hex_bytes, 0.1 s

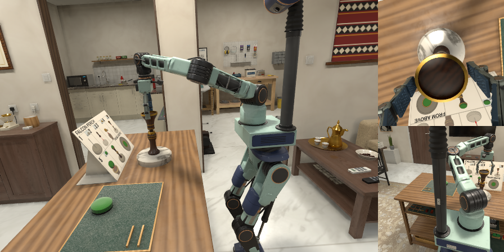R -230 258 1072, 0 100 0, 4 0 -100, 102. Camera 525, -2 30 95, 100 6 0

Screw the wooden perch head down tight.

7FC7FE7FF8057FE572439
